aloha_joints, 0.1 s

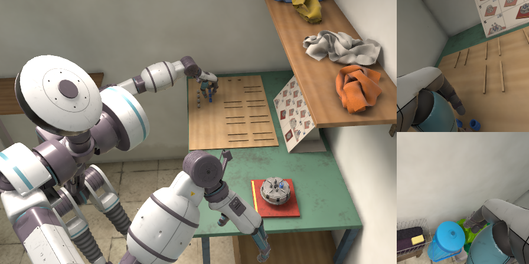R joints 108 14 -58 105 52 -114 70, 686 100 458, 0 1 -100, 100 0 0, 119, tips 21 -14 152, 30 130 154, 6 130 155. L joints -38 17 83 97 57 -60 9, -120 906 65, -1 -1 -100, -29 -96 1, 14, tips 21 -34 153, 23 -82 155, 8 -55 93. Torso joints 473. Base. Camera 959 -336 1351, -50 52 -69, 75 66 -4
[-0.658, 0.304, 1.456, 1.697, 0.994, -1.042, 0.166, 0.12, 0.021, -0.034, 0.153, 0.023, -0.082, 0.155, 0.008, -0.055, 0.093, 1.891, 0.251, -1.016, 1.829, 0.903, -1.983, 1.226, 1.00, 0.021, -0.014, 0.152, 0.030, 0.130, 0.154, 0.006, 0.130, 0.155, 0.473, 0.000, 0.000, 0.000]

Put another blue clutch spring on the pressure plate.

[-0.661, 0.305, 1.460, 1.676, 1.004, -1.031, 0.145, 0.12, 0.021, -0.033, 0.153, 0.022, -0.082, 0.155, 0.008, -0.055, 0.093, 1.891, 0.251, -1.016, 1.828, 0.903, -1.983, 1.225, 1.00, 0.021, -0.014, 0.152, 0.030, 0.130, 0.154, 0.006, 0.130, 0.155, 0.473, 0.000, 0.000, 0.000]
